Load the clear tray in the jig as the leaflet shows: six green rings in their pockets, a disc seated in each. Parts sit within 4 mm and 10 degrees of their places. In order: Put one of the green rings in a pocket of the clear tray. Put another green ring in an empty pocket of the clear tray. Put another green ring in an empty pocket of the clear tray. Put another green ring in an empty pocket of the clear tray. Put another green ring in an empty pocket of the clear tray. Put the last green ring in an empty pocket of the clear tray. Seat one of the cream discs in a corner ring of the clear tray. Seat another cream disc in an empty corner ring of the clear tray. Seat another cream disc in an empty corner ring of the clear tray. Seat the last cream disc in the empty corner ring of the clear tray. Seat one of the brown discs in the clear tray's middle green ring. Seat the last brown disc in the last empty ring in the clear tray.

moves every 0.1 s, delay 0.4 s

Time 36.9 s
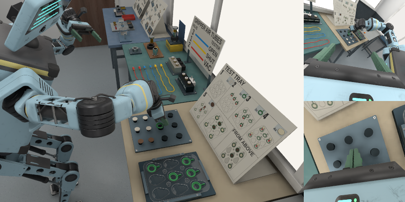C539 R517679422541591503509499400002e461604357 L424613507564535432441466427110e357653582

R498498449500497499500
R498499448
R498501449500498500500
R498502449500498499500
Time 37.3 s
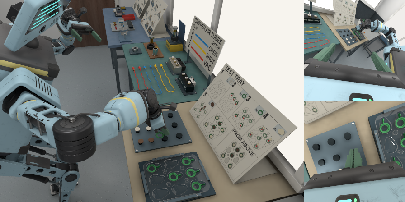C539 R516674399543590505512500401002e447608336 L424613506564535432441466427110e357654581

R498503449499498499500
R498505448499498499500
R498507450500498499500e472524486
R498509452500498499500
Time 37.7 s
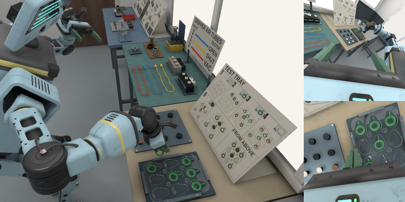C539 R515674377543590507516500401002e433619323 L424613506564535432441466427110e357654581

R498510455500498500500
R499508467500498500500
R500508480
R500505492
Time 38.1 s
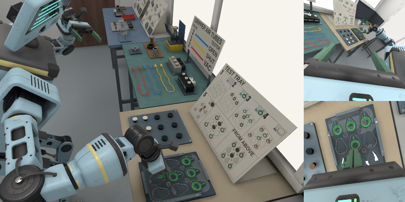C539 R513677354544589509519500402002e420630316 L424613506564535432441466427110e357654582

hold
R500500500
hold
hold
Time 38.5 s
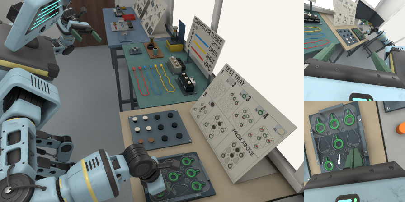C539 R513680344544589510521500402002e416634315 L424613506564535432441466427110e357653582

R500504501
R499508501
R499507500
R500503500500500500515
R500501500500500499513
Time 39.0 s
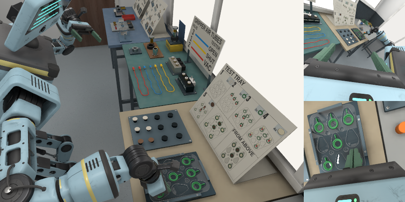C539 R513680344544589509521500402002e416634315 L424613506564535432441466427110e357653582

hold
R500500500500500500500
R500499501
R499496503500499500500
